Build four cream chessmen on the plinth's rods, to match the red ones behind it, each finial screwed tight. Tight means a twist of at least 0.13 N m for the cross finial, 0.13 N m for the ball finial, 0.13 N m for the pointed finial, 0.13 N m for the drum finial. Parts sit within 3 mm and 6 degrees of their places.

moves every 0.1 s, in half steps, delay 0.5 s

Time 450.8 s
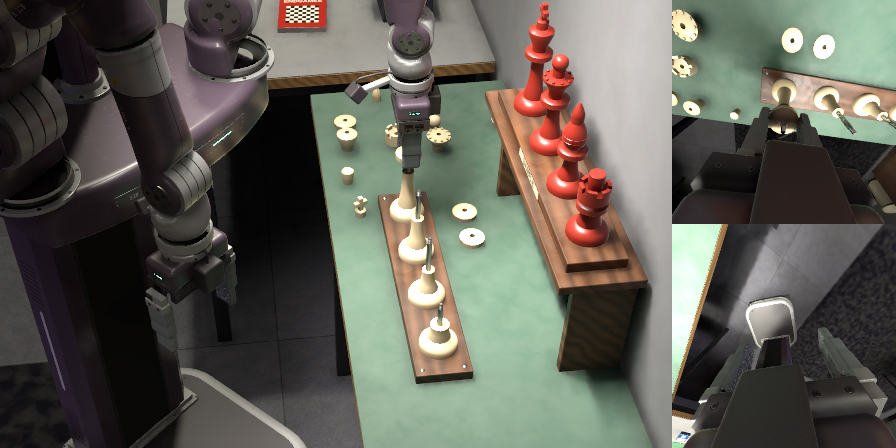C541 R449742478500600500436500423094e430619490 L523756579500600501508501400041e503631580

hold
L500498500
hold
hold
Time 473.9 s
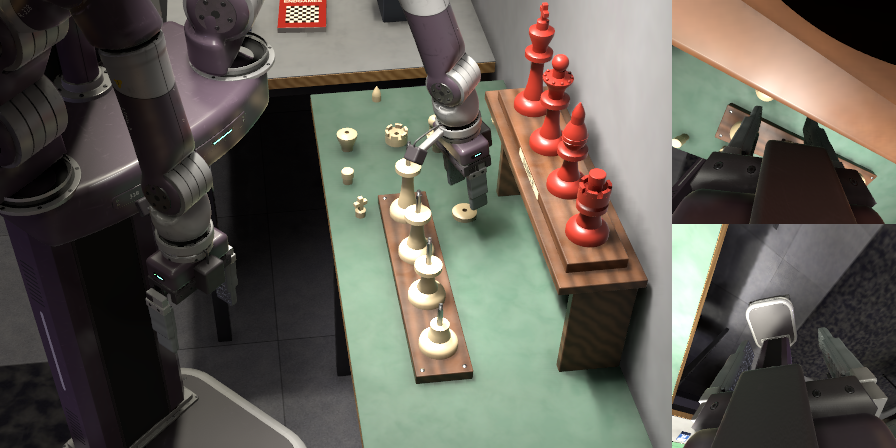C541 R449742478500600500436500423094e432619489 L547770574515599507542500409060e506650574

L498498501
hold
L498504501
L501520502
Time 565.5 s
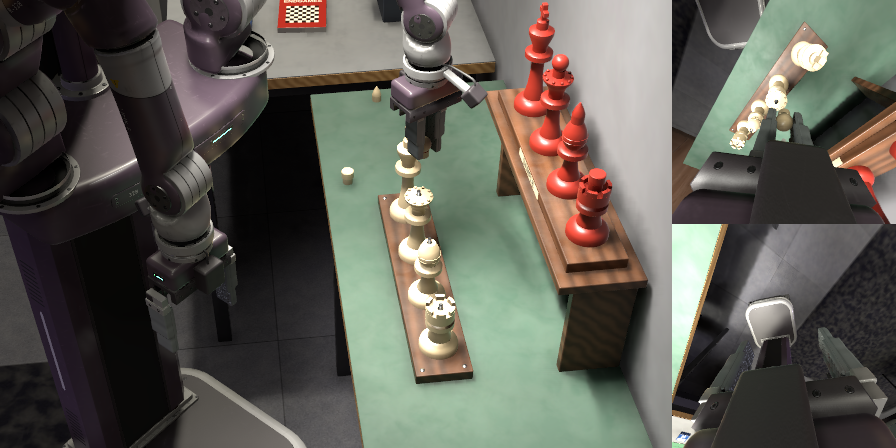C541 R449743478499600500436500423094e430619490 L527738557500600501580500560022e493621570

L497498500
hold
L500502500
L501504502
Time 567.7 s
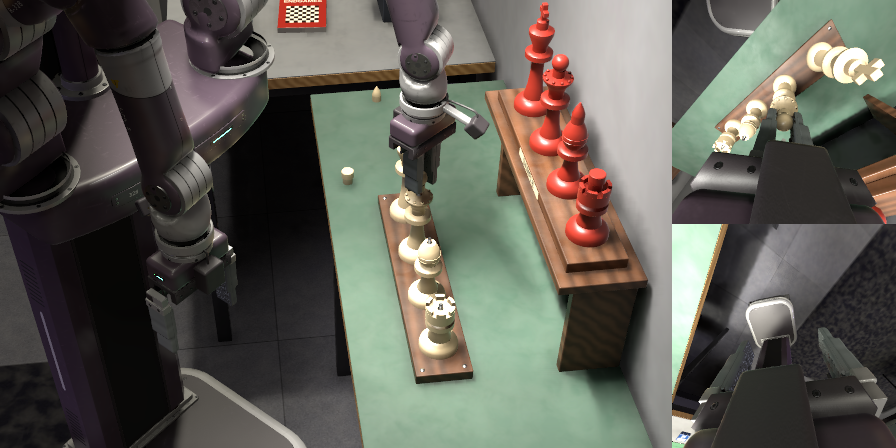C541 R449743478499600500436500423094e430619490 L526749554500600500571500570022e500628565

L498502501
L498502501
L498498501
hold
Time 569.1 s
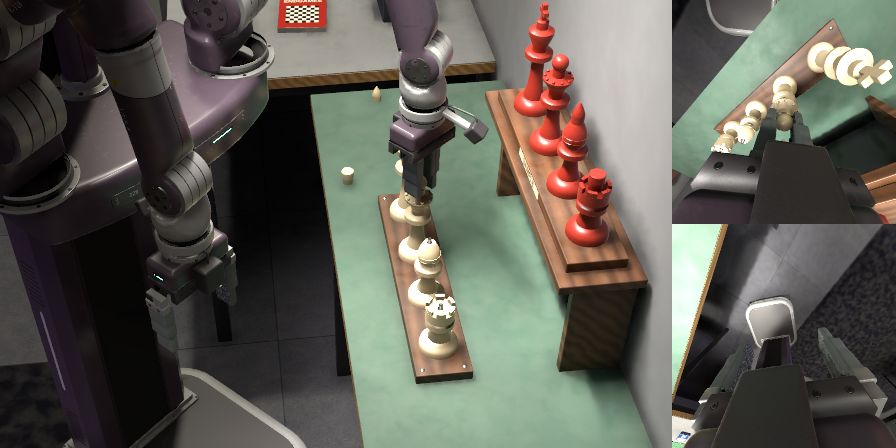C541 R449743478499600500436500423094e430619490 L526751554500600500573500569022e501630565

L496500498500612500500
L497500500500612500500
L497500500500612500500
L497500500500614500500
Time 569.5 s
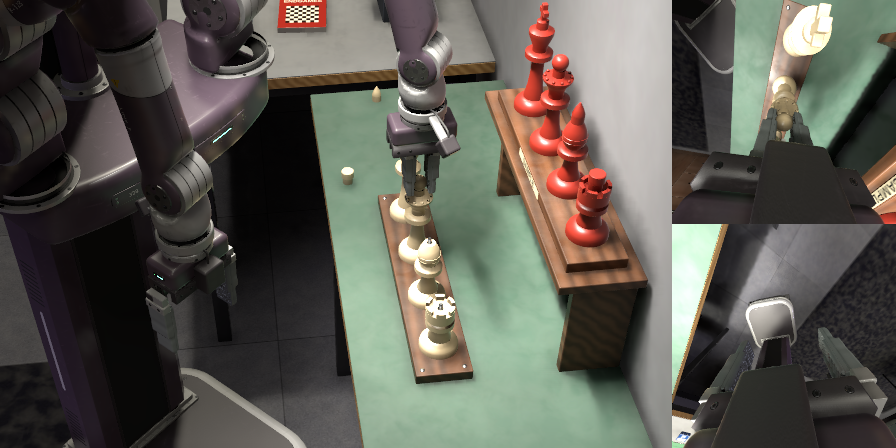C541 R449743478499600500436500423094e430619490 L526751554500600500600500507022e501630564

L497500500500614500500
L497500500500612500500
L497500500502612499500
L497500500502608499500
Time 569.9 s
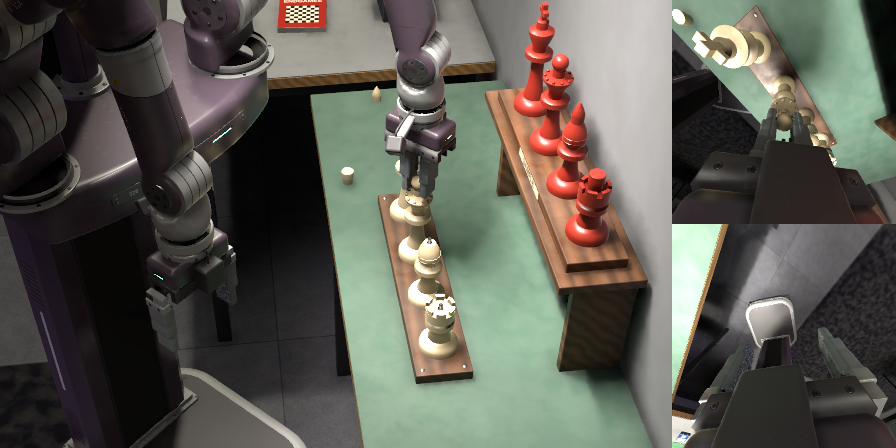C541 R449742478499600500436500423094e430619490 L525752554500600500572500430022e501630564

L499500498500580500500
L499500498500554500500
L499500498500540500500
L499500498500538500500
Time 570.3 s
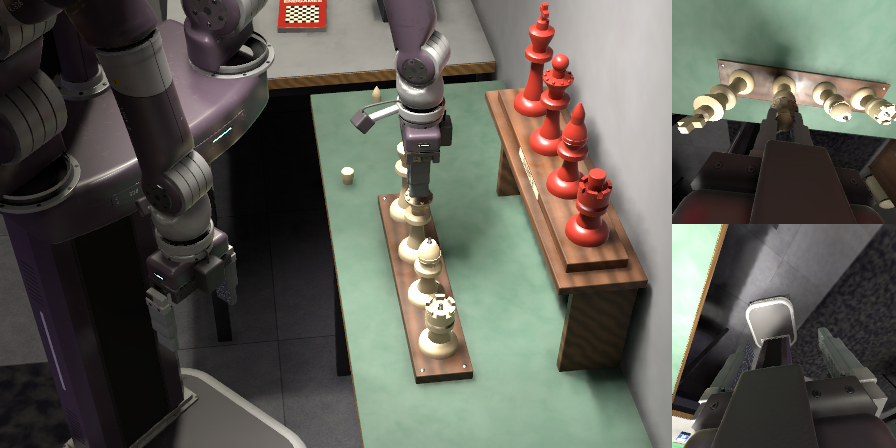C541 R449742479499600500436500423094e430619490 L525752554500600500494500400022e501630565

L499500498500538500500
L499500498500542500500
L499500498500568500500
L499500498500596500500
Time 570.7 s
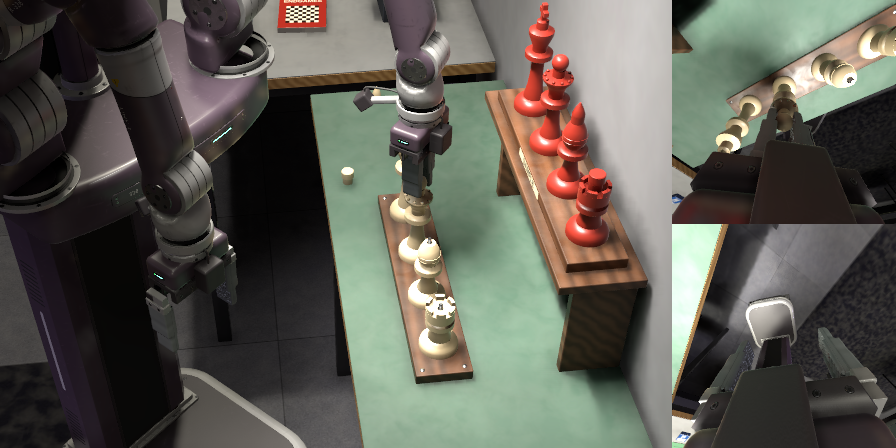C541 R449742478499600500436500423094e430619490 L525752555500600500443500418022e501629565

L500500497500608500500
L500500497500612500500
L500500497499614498500
L499500496499614498500
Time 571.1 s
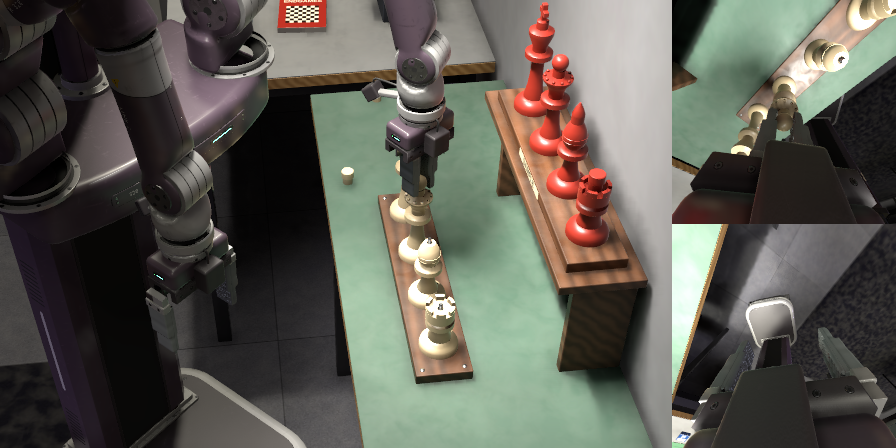C541 R449742478499600500436500423094e430619490 L525752555500600500419500441022e501630565

L499500496502612499500
L499500496500612497500
L499500496499614498500
L498500494500610500500
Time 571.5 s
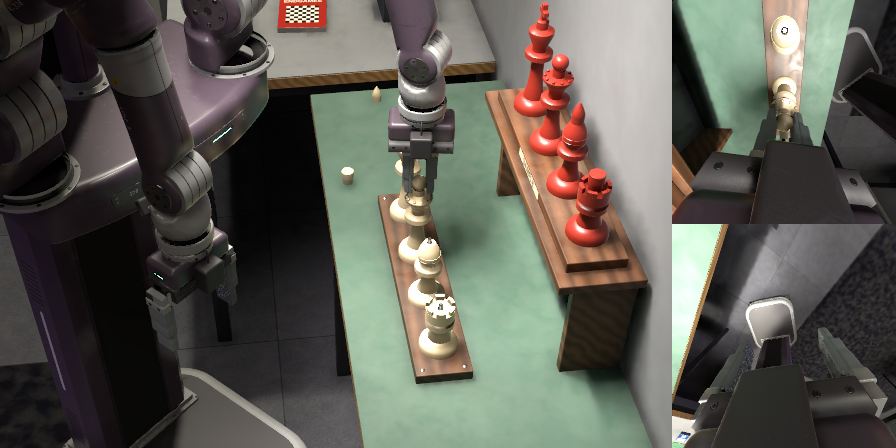C541 R449742479499600500436500423094e430619490 L526752555500600500402500519022e501630565

L496500495500596500500
L496500495500572500513
L498500497500540500500
hold
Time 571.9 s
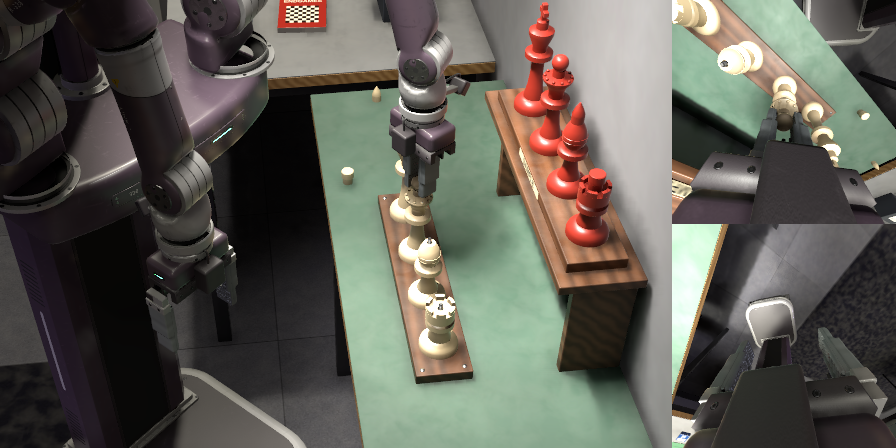C541 R449742478499600500436500423094e430619490 L526752555500600500458500591022e501630565

hold
L497498502500494500500
L494498502500472500500
L494496502497444500500
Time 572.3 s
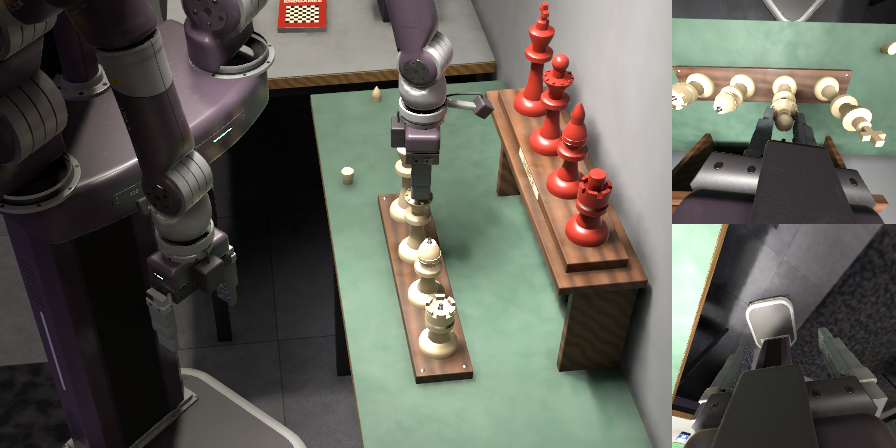C541 R449743478499600500436500423094e430619490 L526752554500600501510499599035e501630564

L496496501497416500500
L497498500500396500500
L499500498500388500500
L498498501500388500500
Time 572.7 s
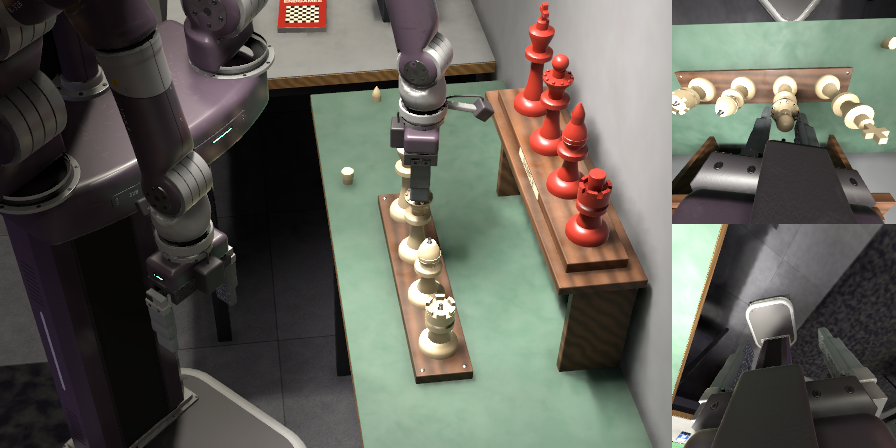C541 R449743478499600500436500423094e430619490 L526752554500600501508499600035e501630564

L497498502500388500500
L498498501500386500500
L497498500498388501500
L497498500498388501500
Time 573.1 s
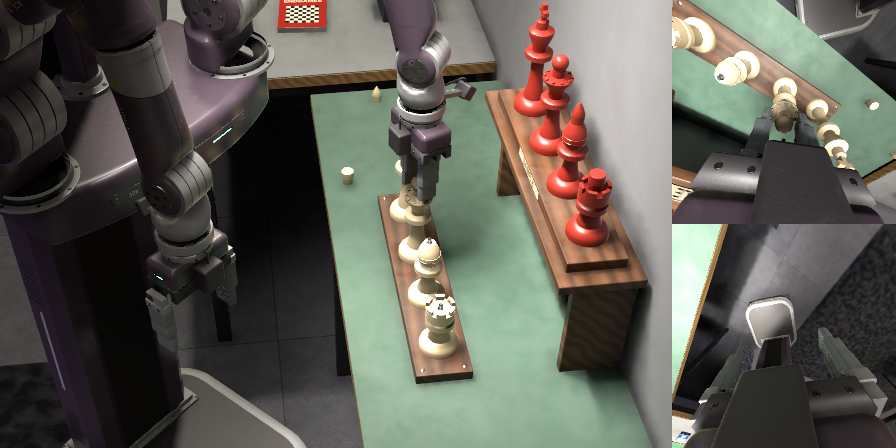C541 R449743478499600500436500423094e430619490 L525752554500600500445500583035e501630565

L498498501500388500500
L498498501500386500500
L498500501500388500500
L498500501500386500500
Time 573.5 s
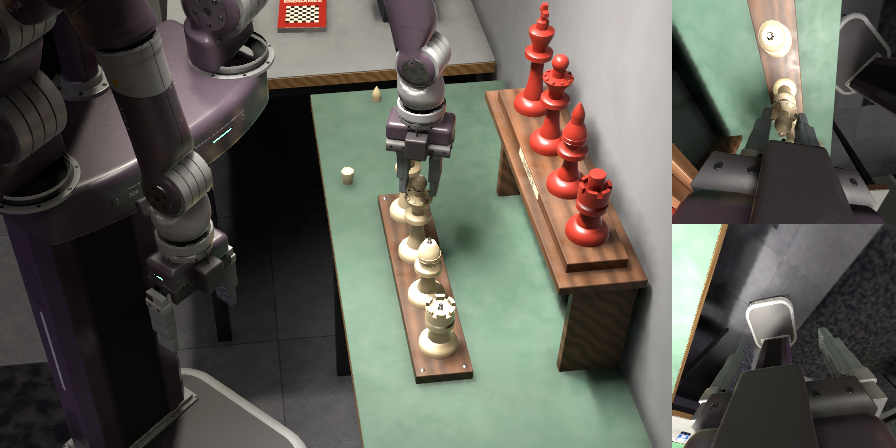C541 R449743478499600500436500423094e430619490 L525752554500600500400500503035e501630565

L497498500499388498500
L497498500499386498500
L497498500498386501500
L498498501498388501500
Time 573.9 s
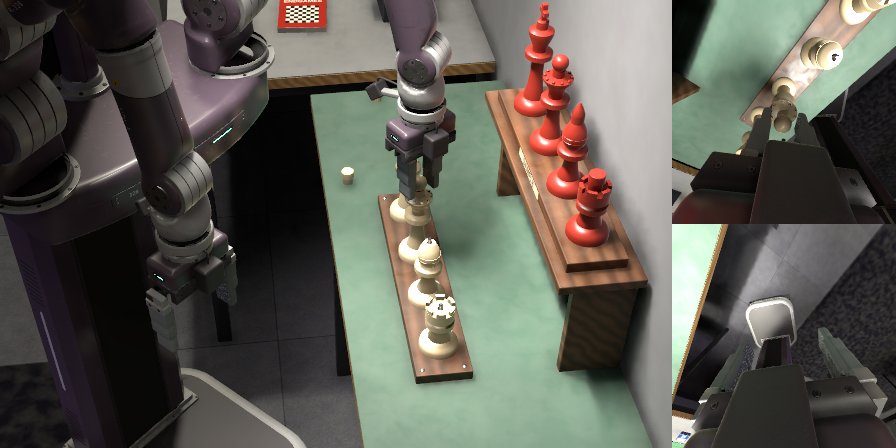C541 R449743478499600500436500423094e430619490 L525752554500600500425500434035e501630565

L500498500499386498500
L498498501499386498500
L497498500500388500500
L497498500498390501500
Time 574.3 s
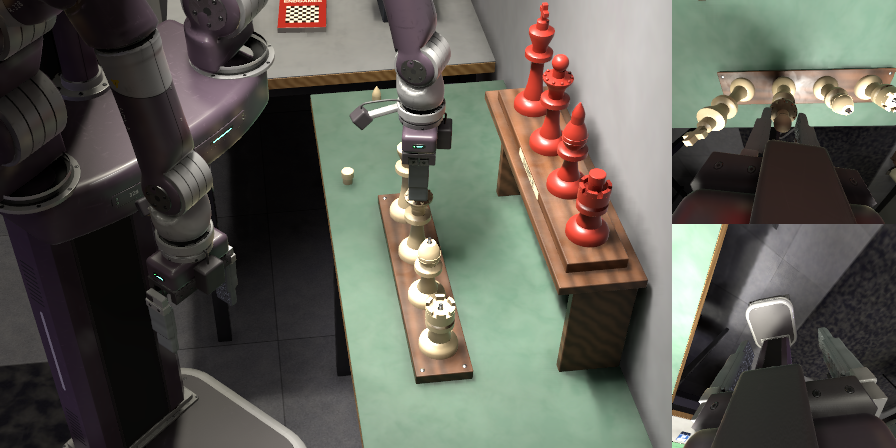C541 R449743478499600500436500423094e430619490 L525752554500600501499501400035e501630565

L498498501499388498500
L498498501499390498500
L498498501500408500500
L498498501500430500465
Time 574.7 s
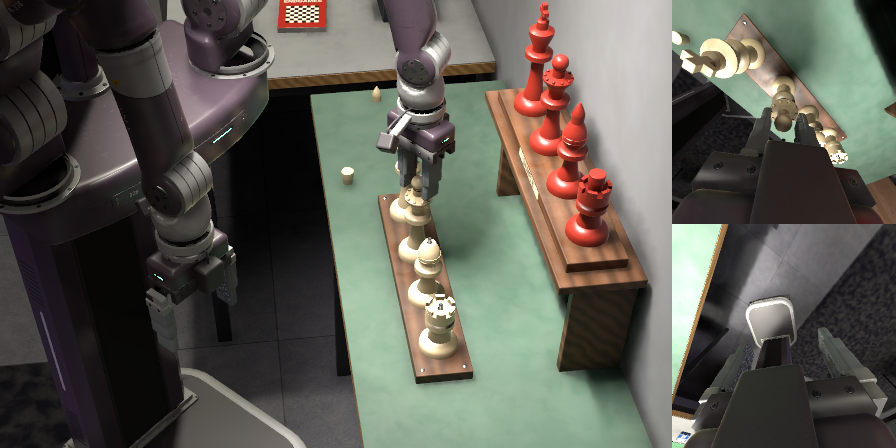C541 R449743478499600500436500423094e430619490 L525752554500600500575500434035e501630565

L499498498500458500500
hold
L497498500
hold
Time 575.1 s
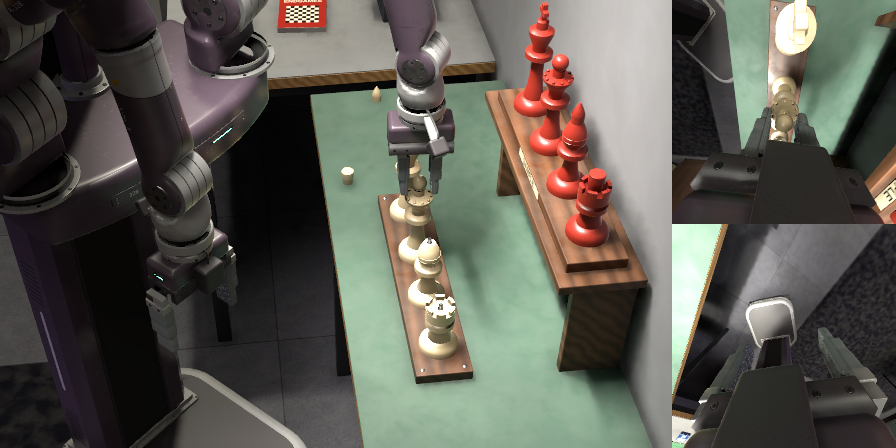C541 R449743478499600500436500423094e430619490 L525752554500600500599500510035e501630565

hold
L497498500500530500500
L497498500500560500500
L497498500500586500500
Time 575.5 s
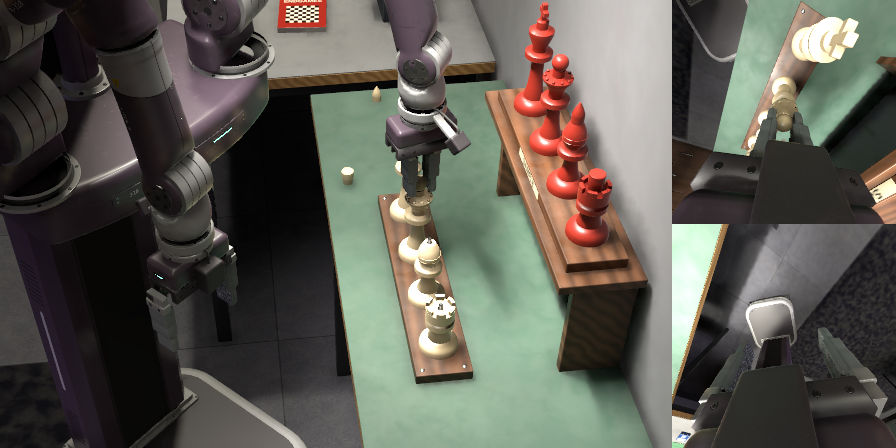C541 R449743478499600500436500423094e430619490 L526752554500600500594500535022e501630565

L497498500500604500500
L497498500500612500500
L497498500500612500500
L497498500500614500500
L499498498500612500500
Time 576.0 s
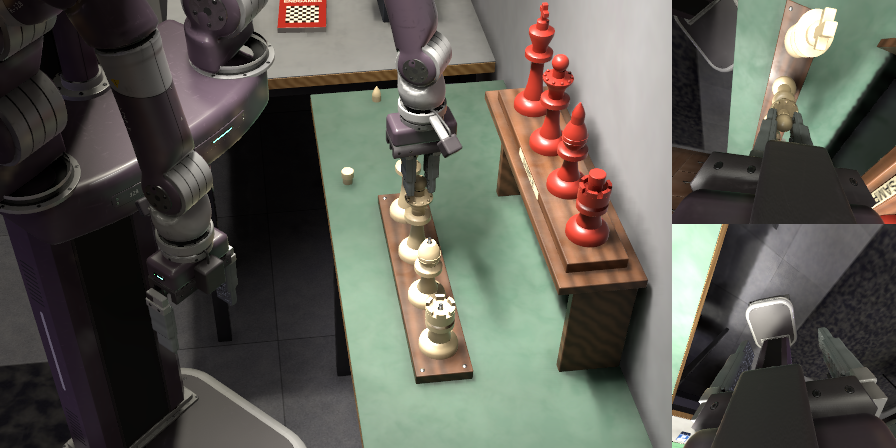C541 R449743478499600500436500423094e430619490 L526752554500600500599500514022e501630565

L499498498502612499500
L499500498502614499500
L499500498500614500500
L499500498500612500500
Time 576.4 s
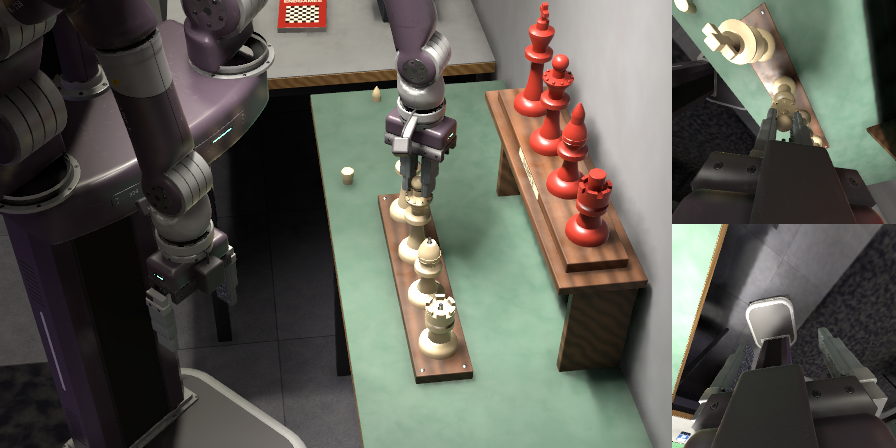C541 R449743478499600500436500423094e430619490 L525752554500600500571500430022e501630565

L499500498502612499500
L500500497502612499500
L500500497502612499500
L499500496502614499500
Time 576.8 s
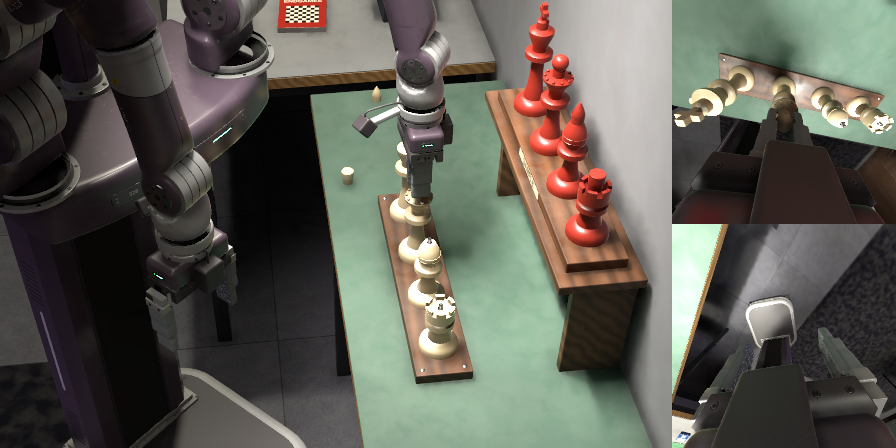C541 R449742479499600500436500423094e430619490 L525752554500600500505500400022e501630565

L499500496502614499500
L499500496500614500500
L498500497499614498500
L498500497499612498500
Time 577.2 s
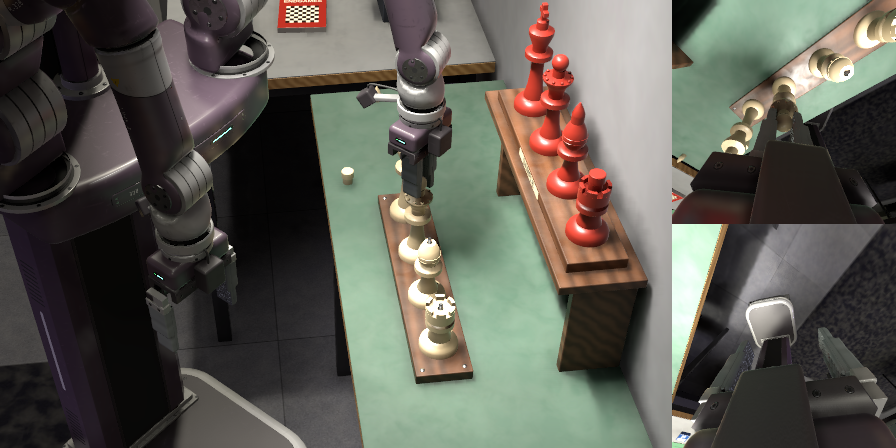C541 R449742479499600500436500423094e430619490 L525752555500600500421500438022e501630565

L496500495500612500500
L496500495500612500500
L496500495500612500500
L495500496500610500500
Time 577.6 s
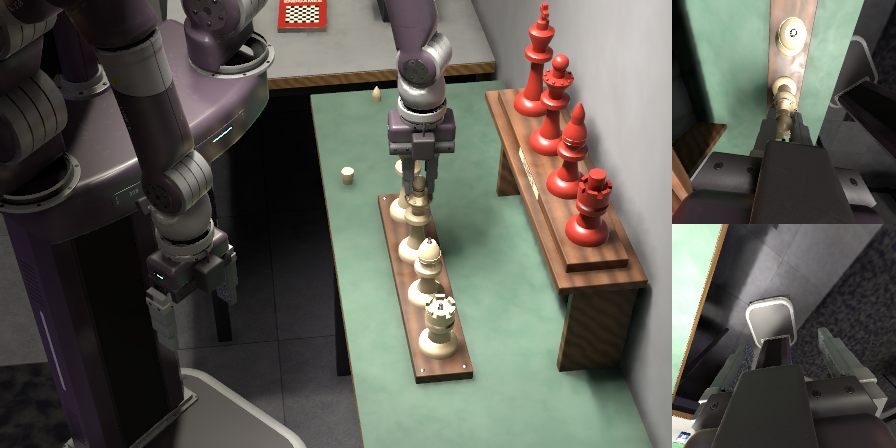C541 R449742479499600500436500423094e430619490 L526752555500600501400500508022e501630565

L496500498500596500500
L496500498500572500513
L496498498500540500500
hold
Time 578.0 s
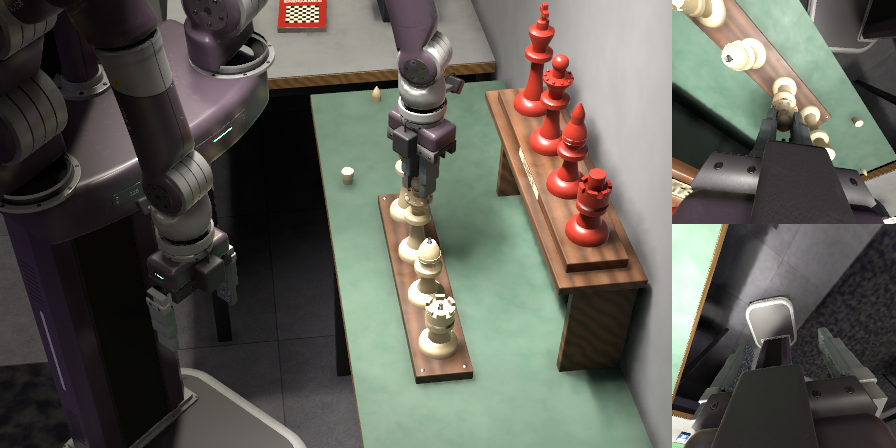C541 R449742479499600500436500423094e430619490 L526752555500600500441500580022e501630565

hold
L497500502500494500500
L497500502500470500500
L497498500499442498500
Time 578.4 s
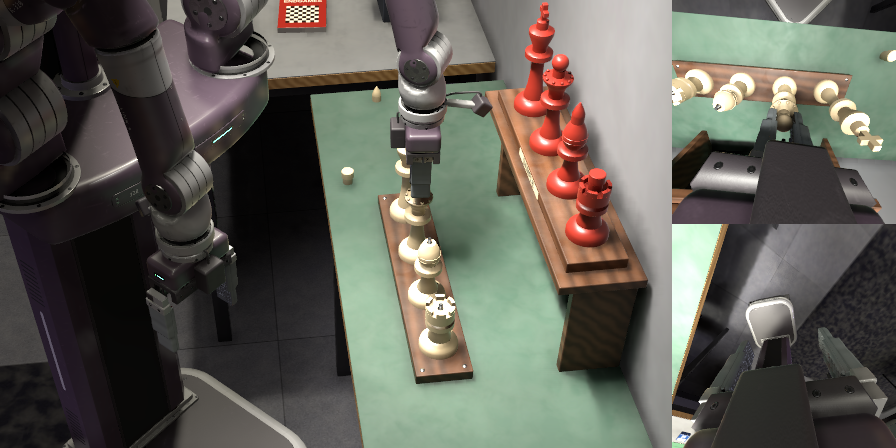C541 R449743478499600500436500423094e430619490 L526752554500600500507500600027e501630565

L497498500499414498500
L498498501500394500500
L498498501500386500500
L498498501500384500500
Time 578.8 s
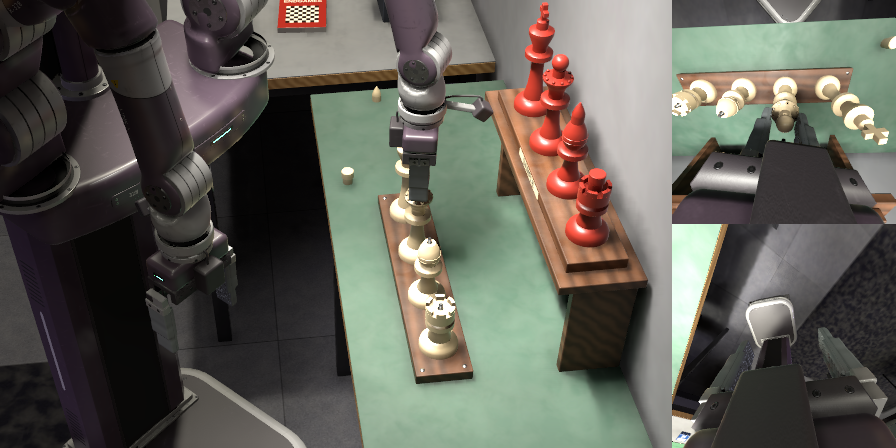C541 R449743478499600500436500423094e430619490 L526752554500600500511500599035e501630565

L497498500498386501500
L497498500498386501500
L498500501500386500500
L498500501500384500500
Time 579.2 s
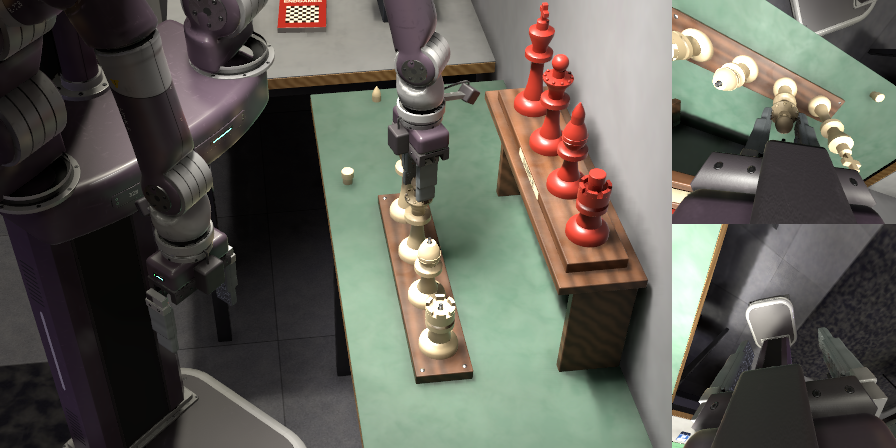C541 R449743478499600500436500423094e430619490 L525752554500600500453500588035e501630565

L500498500500384500500
L500498500500386500500
L497498500499386498500
L497498500497384500500
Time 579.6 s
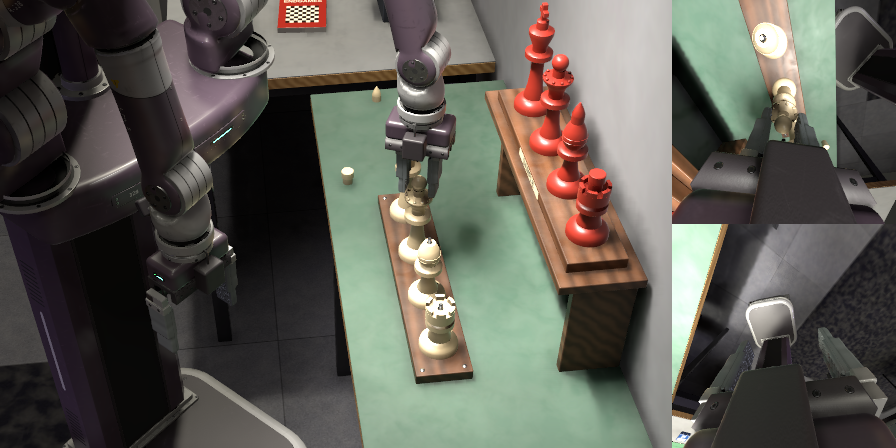C541 R449743478499600500436500423094e430619490 L525752554500600500402500521035e501630565

L498498501498384501500
L498498501500386500500
L497498500500384500500
L497498500497384500500
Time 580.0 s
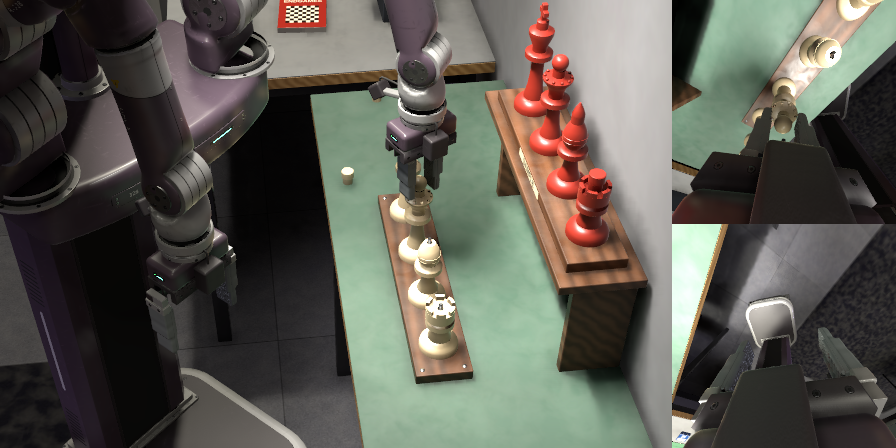C541 R449743478499600500436500423094e430619490 L526752554500600501428500431035e501630564

L498498501497384500500
L498498501500384500500
L498498501500384500500
L497498500500388500500
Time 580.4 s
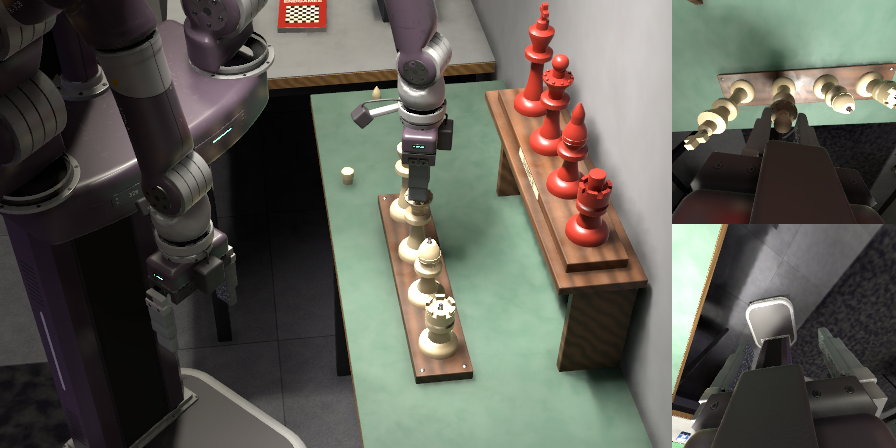C541 R449743478499600500436500423094e430619490 L526752554500600501507501400035e501630564

L497498500500404500500
L498498501499426498465
L498498501499458498500
hold
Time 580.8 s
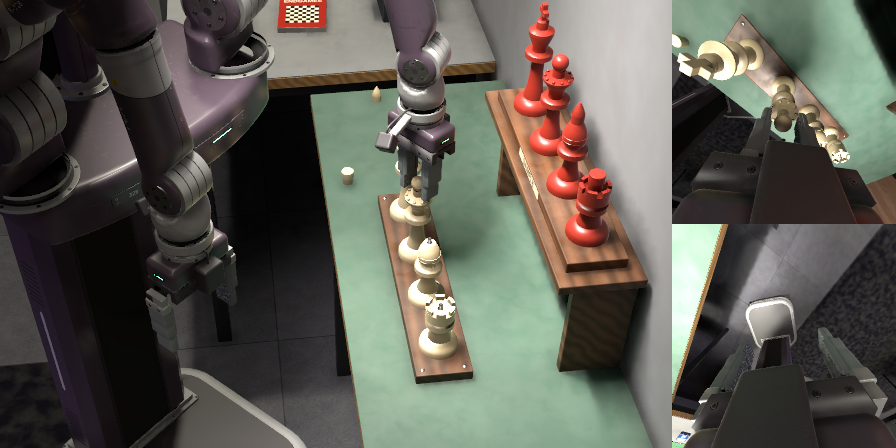C541 R449743478499600500436500423094e430619490 L525752554500600500574500433035e501630565

hold
hold
hold
hold
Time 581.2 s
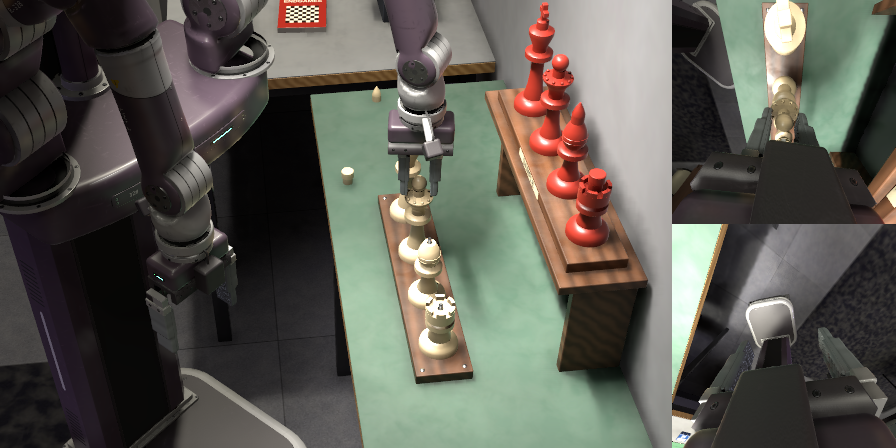C541 R449743478499600500436500423094e430619490 L526752554500600500600500498023e501630565

hold
L497498502
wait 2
L497498502500528500500
L497500502500560500500
L497500502500588500500
L497500502500608500500
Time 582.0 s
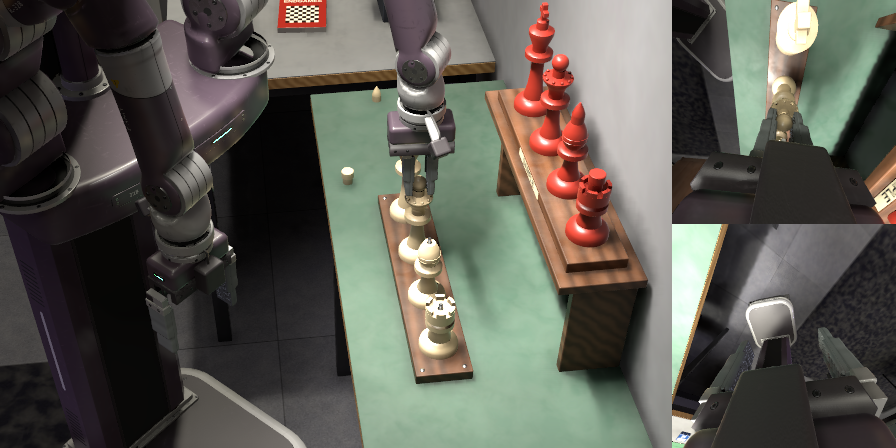C541 R449743478499600500436500423094e430619490 L526752554500600500600500504022e501630565

L497500502502614499500
L498500501502616499500
L498500501502616499500
L498500501503616500500
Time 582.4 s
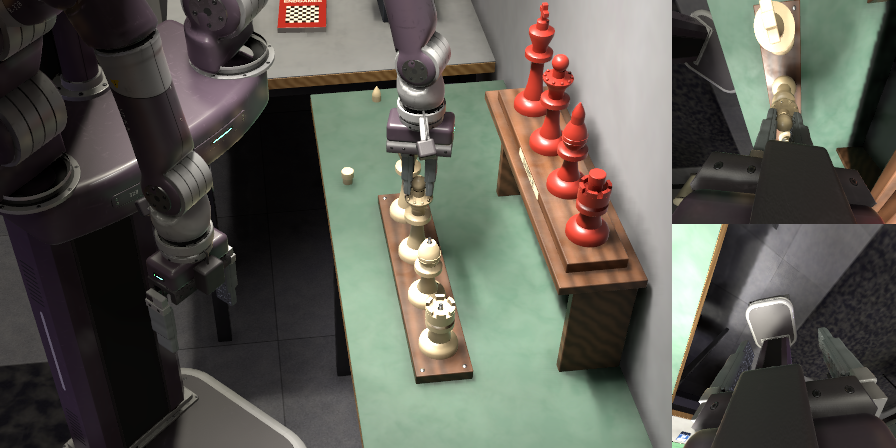C541 R449743478499600500436500423094e430619490 L525752554500600500597500475022e501630565

L500500500503616500500
L500500500501616502500
L500500500500614500500
L500500500502616499500
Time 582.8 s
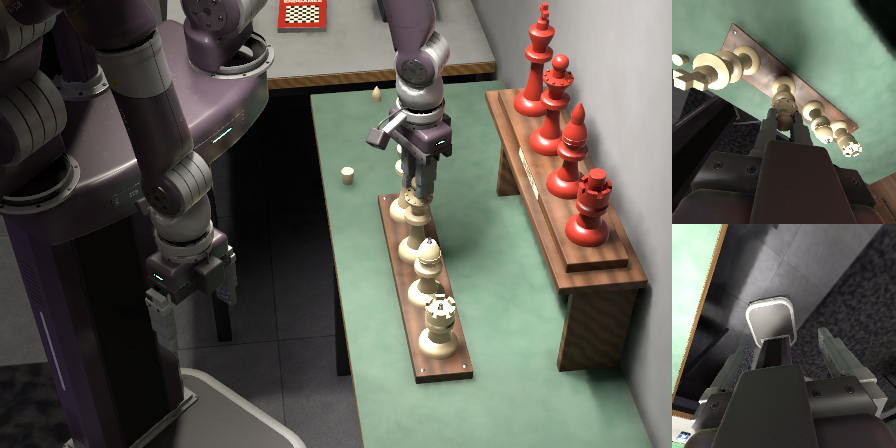C541 R449743478499600500436500423094e430619490 L525752554500600500544500410022e501630565

L500500497502616499500
L500500497502616499500
L500500497499616498500
L498500497499616498500
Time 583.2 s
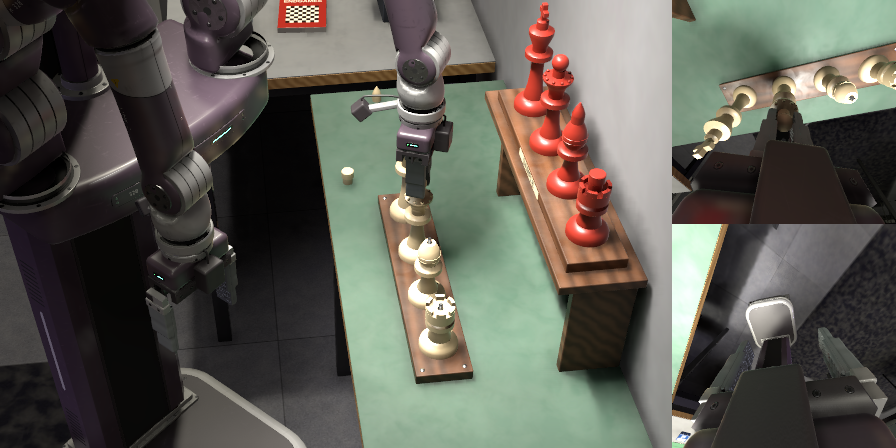C541 R449742478499600500436500423094e430619490 L525752555499600500460500409022e501630565

L498500497502616499500
L498500497502614499500
L496500495500616500500
L495500496500616500500
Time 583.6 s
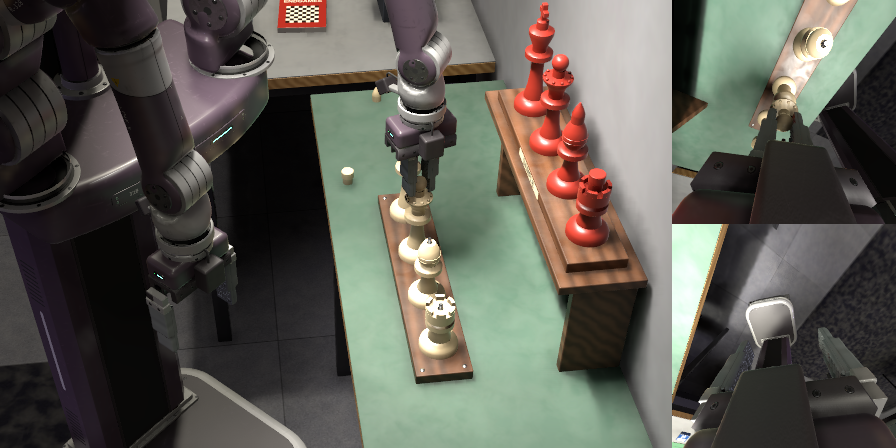C541 R449742479499600500436500423094e430619490 L525752555500600500404500472022e501630565

L495500496500614500500
L495500496500612500500
L493500498500598500500
L494500499500574500513
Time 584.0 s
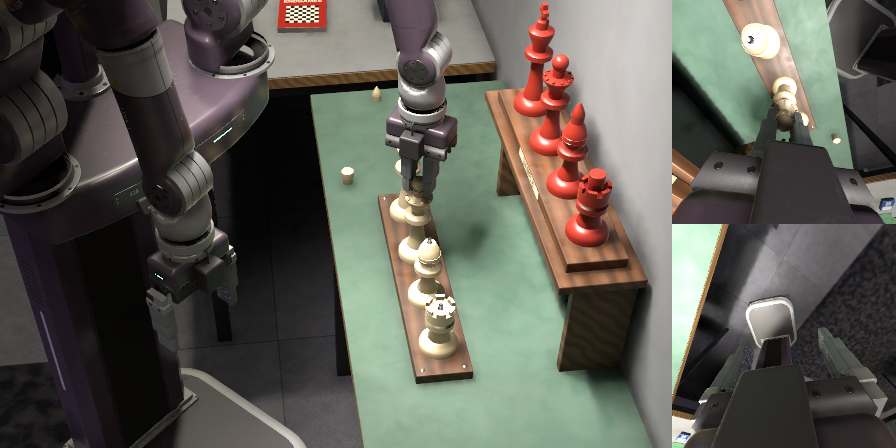C541 R449742478499600500436500423094e430619490 L526752555500600501417500556022e501630565

L494500499500542500500
L494498499
hold
L498498501500496500500
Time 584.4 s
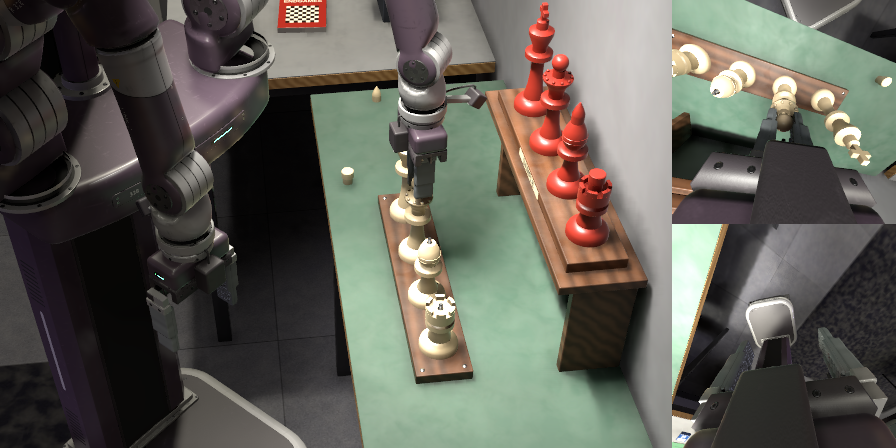C541 R449743478499600500436500423094e430619490 L526752554500600500486500599022e501630565

L498500501500472500500
L498500501498442501500
L497498500498414501500
L497498500500394500500
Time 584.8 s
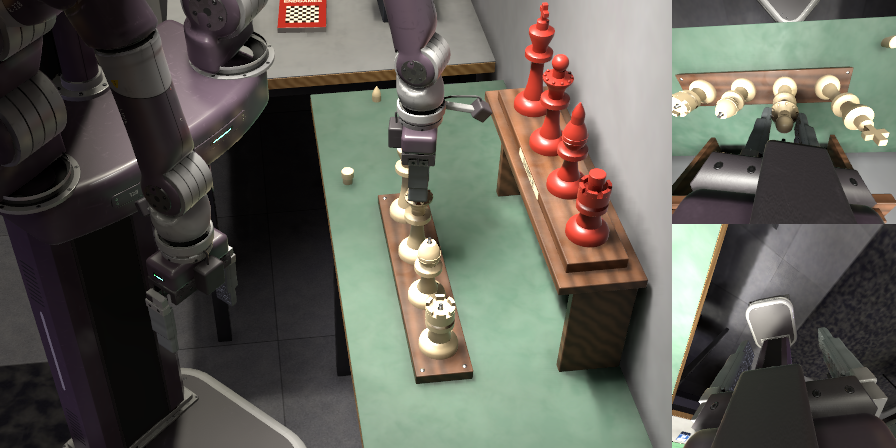C541 R449743478499600500436500423094e430619490 L525752554501600500512500599035e501630564

L498498501500386500500
L498498501500384500500
L498498501500386500500
L497498500500386500500
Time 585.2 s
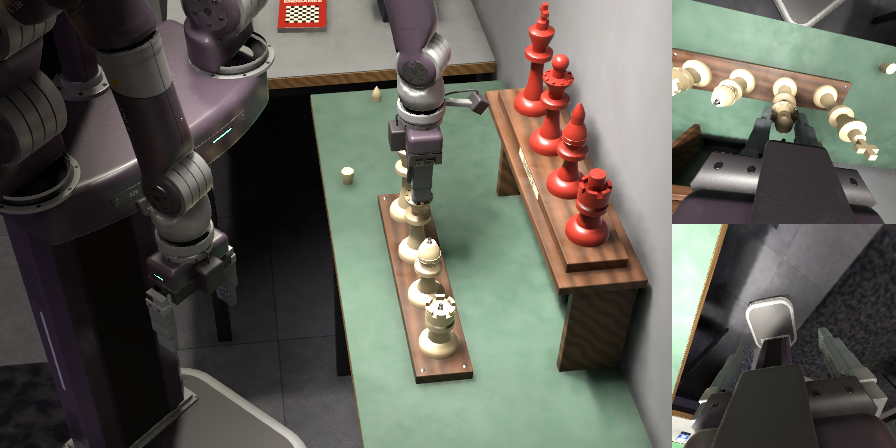C541 R449743478499600500436500423094e430619490 L525752554500600500483500598035e501630565

L497498500500384500500
L498498501500384500500
L498498501497386500500
L498500501497386500500
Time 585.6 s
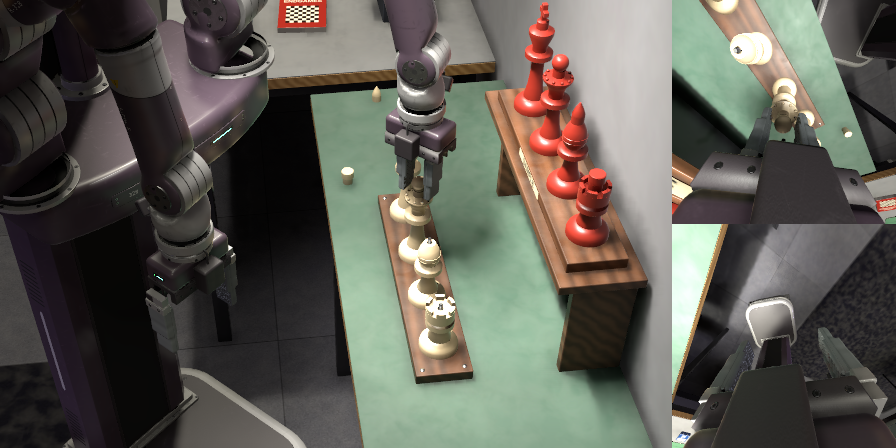C541 R449743478499600500436500423094e430619490 L525752554500600500414500552035e501630565

L498500501500386500500
L497498500500384500500
L497498500498384501500
L497498500498384501500
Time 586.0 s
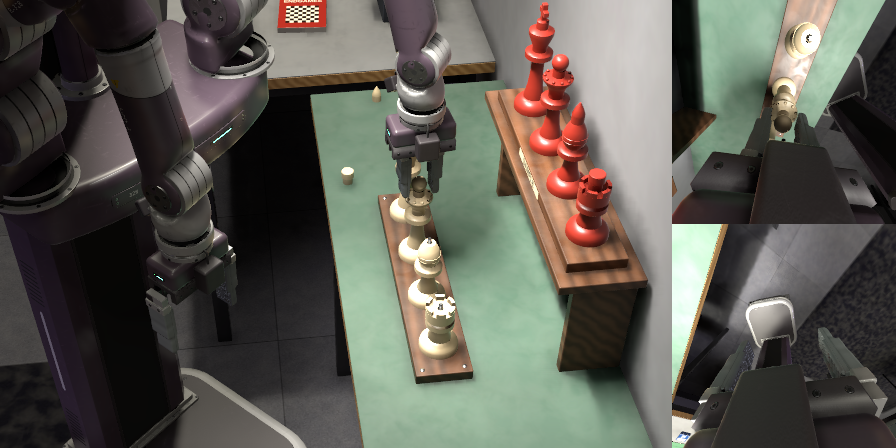C541 R449743478499600500436500423094e430619490 L525752554500600500405500468035e501630564

L498498501500384500500
L498498501500384500500
L498498501499384498500
L498498501499386498500
